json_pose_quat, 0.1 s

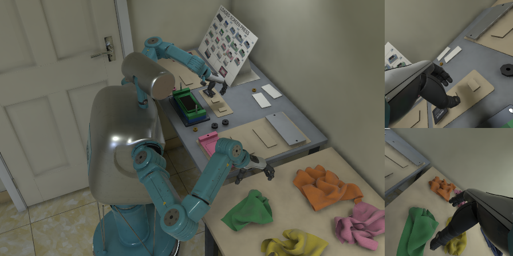R 474 -370 194, 0 0 -100, 100 0 0, 96, tips 15 -12 123, 21 106 124, 4 106 125. L 523 280 81, 0 0 -100, -98 -18 0, 40, tips 15 -19 124, 21 -74 125, 4 -74 125. Base. Camera 71 -1244 1318, 15 72 -68, 97 -23 -2
{"right": {"position": [0.474, -0.370, 0.194], "rotation": [0.000, -0.707, -0.707, 0.000], "gripper": 0.096, "thumb": [0.015, -0.012, 0.123], "index": [0.021, 0.106, 0.124], "middle": [0.004, 0.106, 0.125]}, "left": {"position": [0.523, 0.280, 0.081], "rotation": [0.002, -0.769, 0.639, -0.001], "gripper": 0.040, "thumb": [0.015, -0.019, 0.124], "index": [0.021, -0.074, 0.125], "middle": [0.004, -0.074, 0.125]}, "base": [0.000, 0.000, 0.000]}

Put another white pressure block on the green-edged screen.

{"left": {"position": [0.539, 0.279, 0.079], "rotation": [0.002, -0.768, 0.641, -0.001], "gripper": 0.046, "thumb": [0.015, -0.015, 0.124], "index": [0.021, -0.079, 0.125], "middle": [0.004, -0.078, 0.125]}}
